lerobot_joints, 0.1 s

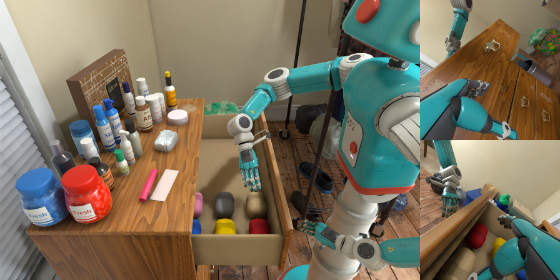R joints 73 33 -93 84 -58 53 131, 303 -11 144, -34 13 -93, 8 99 11, 63, tips 10 -25 70, 14 88 70, 3 88 71, -8 88 68, -20 83 54. L joints -39 27 -12 103 -58 27 58, 156 93 19, 34 -37 -87, -59 63 -50, 63, tips 10 8 81, 14 -69 82, 3 -70 83, -8 -70 80, -19 -69 68. Torso joints 400. Camera 400 563 699, 5 -81 -58, -100 -3 -5
{"right_j1.pos": 72.8, "right_j2.pos": 33.0, "right_j3.pos": -93.3, "right_j4.pos": 84.0, "right_j5.pos": -58.3, "right_j6.pos": 52.6, "right_j7.pos": 131.2, "right_grip.pos": 100, "right_thumb_x.pos": 9.6, "right_thumb_y.pos": -24.8, "right_thumb_z.pos": 69.9, "right_index_x.pos": 13.5, "right_index_y.pos": 87.6, "right_index_z.pos": 69.9, "right_middle_x.pos": 2.7, "right_middle_y.pos": 87.9, "right_middle_z.pos": 71.2, "right_ring_x.pos": -8.4, "right_ring_y.pos": 88.1, "right_ring_z.pos": 68.5, "right_little_x.pos": -20.4, "right_little_y.pos": 83.0, "right_little_z.pos": 54.1, "left_j1.pos": -38.6, "left_j2.pos": 27.3, "left_j3.pos": -11.5, "left_j4.pos": 102.6, "left_j5.pos": -57.5, "left_j6.pos": 26.9, "left_j7.pos": 57.7, "left_grip.pos": 100, "left_thumb_x.pos": 9.9, "left_thumb_y.pos": 7.6, "left_thumb_z.pos": 81.3, "left_index_x.pos": 13.9, "left_index_y.pos": -69.5, "left_index_z.pos": 82.1, "left_middle_x.pos": 2.7, "left_middle_y.pos": -69.8, "left_middle_z.pos": 82.7, "left_ring_x.pos": -8.3, "left_ring_y.pos": -70.2, "left_ring_z.pos": 80.2, "left_little_x.pos": -18.6, "left_little_y.pos": -68.7, "left_little_z.pos": 67.6, "t1.pos": 400.5}

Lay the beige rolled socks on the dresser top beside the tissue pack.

{"right_j1.pos": 72.2, "right_j2.pos": 24.9, "right_j3.pos": -95.8, "right_j4.pos": 71.7, "right_j5.pos": -58.4, "right_j6.pos": 60.8, "right_j7.pos": 126.8, "right_grip.pos": 100, "right_thumb_x.pos": 9.6, "right_thumb_y.pos": -24.9, "right_thumb_z.pos": 69.8, "right_index_x.pos": 13.5, "right_index_y.pos": 87.7, "right_index_z.pos": 69.9, "right_middle_x.pos": 2.8, "right_middle_y.pos": 88.0, "right_middle_z.pos": 71.1, "right_ring_x.pos": -7.8, "right_ring_y.pos": 87.8, "right_ring_z.pos": 68.6, "right_little_x.pos": -20.4, "right_little_y.pos": 83.0, "right_little_z.pos": 54.1, "left_j1.pos": -38.7, "left_j2.pos": 27.3, "left_j3.pos": -11.5, "left_j4.pos": 102.6, "left_j5.pos": -57.5, "left_j6.pos": 26.9, "left_j7.pos": 57.7, "left_grip.pos": 100, "left_thumb_x.pos": 9.9, "left_thumb_y.pos": 7.6, "left_thumb_z.pos": 81.3, "left_index_x.pos": 13.9, "left_index_y.pos": -69.5, "left_index_z.pos": 82.1, "left_middle_x.pos": 2.7, "left_middle_y.pos": -69.8, "left_middle_z.pos": 82.7, "left_ring_x.pos": -8.3, "left_ring_y.pos": -70.2, "left_ring_z.pos": 80.2, "left_little_x.pos": -18.6, "left_little_y.pos": -68.7, "left_little_z.pos": 67.6, "t1.pos": 400.5}
